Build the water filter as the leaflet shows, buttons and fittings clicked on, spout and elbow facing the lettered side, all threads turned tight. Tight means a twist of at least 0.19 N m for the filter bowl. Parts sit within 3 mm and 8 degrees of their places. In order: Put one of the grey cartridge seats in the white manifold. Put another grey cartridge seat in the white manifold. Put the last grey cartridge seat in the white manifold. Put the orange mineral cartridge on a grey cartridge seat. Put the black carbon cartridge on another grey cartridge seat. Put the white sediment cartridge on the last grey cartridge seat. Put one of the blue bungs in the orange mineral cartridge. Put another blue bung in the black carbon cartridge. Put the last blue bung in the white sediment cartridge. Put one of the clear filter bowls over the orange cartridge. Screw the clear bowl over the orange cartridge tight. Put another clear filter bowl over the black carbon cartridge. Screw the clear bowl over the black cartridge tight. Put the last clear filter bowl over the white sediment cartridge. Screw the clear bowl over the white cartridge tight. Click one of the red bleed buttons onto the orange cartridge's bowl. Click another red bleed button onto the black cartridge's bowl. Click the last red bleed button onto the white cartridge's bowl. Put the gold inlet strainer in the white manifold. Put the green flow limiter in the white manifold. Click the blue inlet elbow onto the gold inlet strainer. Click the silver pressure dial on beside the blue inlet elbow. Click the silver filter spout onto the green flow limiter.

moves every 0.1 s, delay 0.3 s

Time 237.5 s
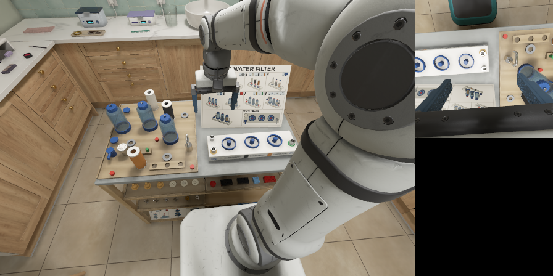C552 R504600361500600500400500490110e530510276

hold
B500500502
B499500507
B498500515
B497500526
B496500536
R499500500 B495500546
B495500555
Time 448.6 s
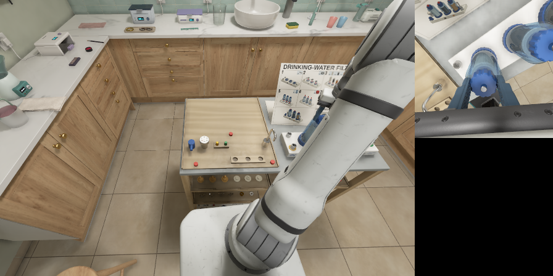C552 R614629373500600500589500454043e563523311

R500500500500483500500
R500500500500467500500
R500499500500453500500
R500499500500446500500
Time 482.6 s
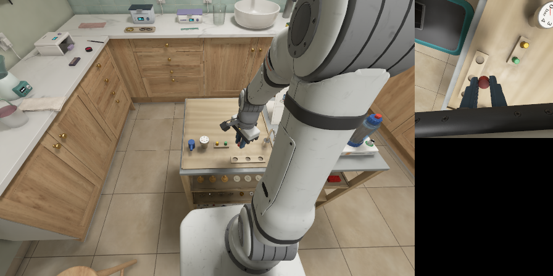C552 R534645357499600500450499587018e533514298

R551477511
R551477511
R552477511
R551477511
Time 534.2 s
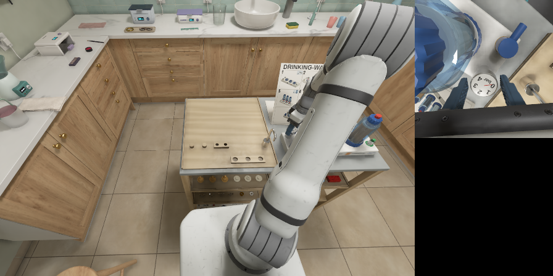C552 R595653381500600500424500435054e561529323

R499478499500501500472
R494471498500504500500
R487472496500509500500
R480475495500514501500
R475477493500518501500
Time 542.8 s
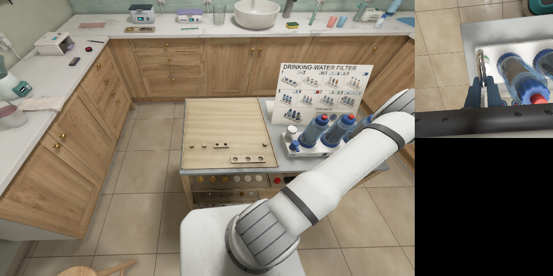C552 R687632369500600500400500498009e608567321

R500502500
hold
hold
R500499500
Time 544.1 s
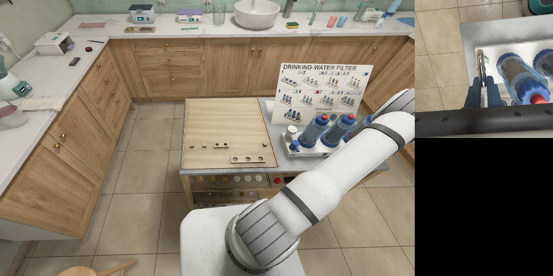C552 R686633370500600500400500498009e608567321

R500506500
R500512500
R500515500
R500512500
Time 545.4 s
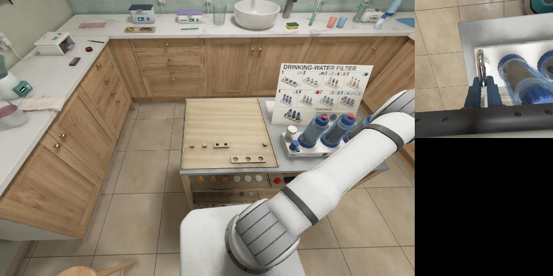C552 R687638370500600500400500498009e609568321

hold
hold
R500498499
R500500499500500500513
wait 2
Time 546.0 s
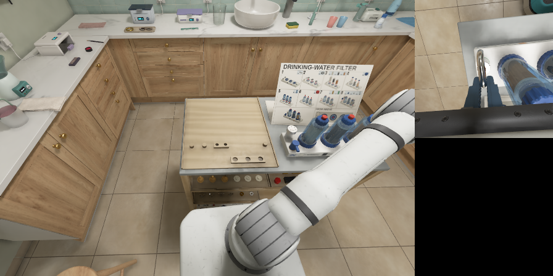C552 R686638369500600500400500498009e608567320

hold
hold
hold
R500490500
R500480500
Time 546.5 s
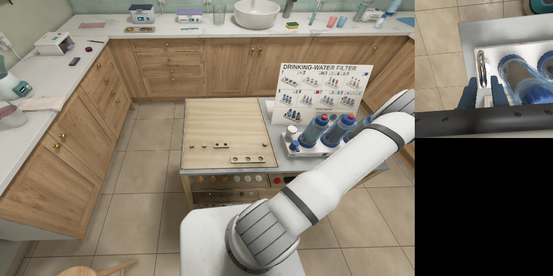C552 R686638369500600500400500498022e608567321

R500470500
R499466499500500500540
R495460495500500500540
R490457488500500500540
R481460477500500500540
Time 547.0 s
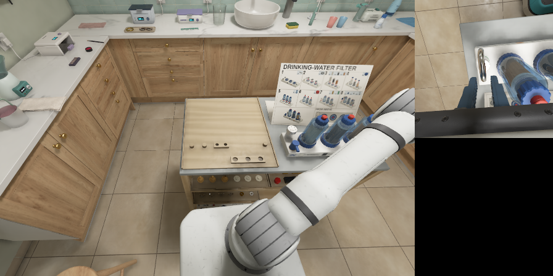C552 R687633369500600500400500498022e608566320

R474469468499500500534
R470474465
R472477467
R478482475
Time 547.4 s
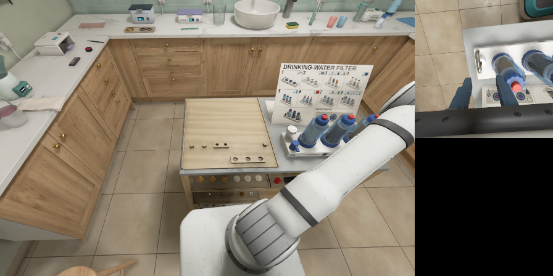C552 R683615365500600501400500498045e603556316

R485488483500500501500
R493494491
R498498496
hold
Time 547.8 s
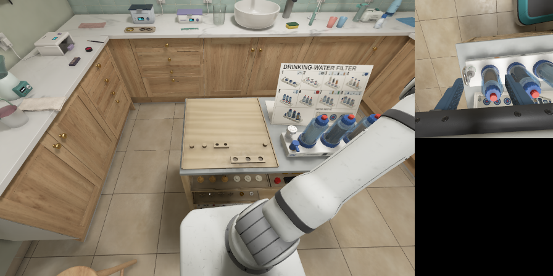C552 R672606352501600500400501498070e591537307

hold
hold
hold
hold
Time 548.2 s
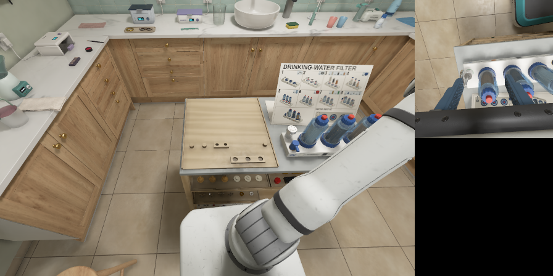C552 R670605350500600500400500498070e589535305

hold
hold
hold
hold
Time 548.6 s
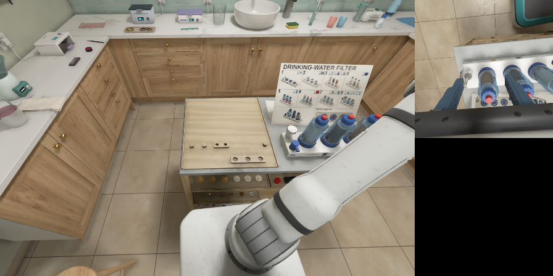C552 R670605350500600500400500498070e589535305

hold
hold
hold
hold
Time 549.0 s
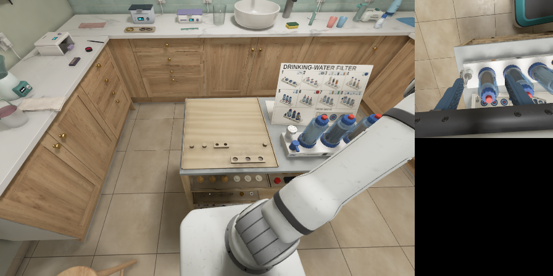C552 R670605350500600500400500498070e589535305

done
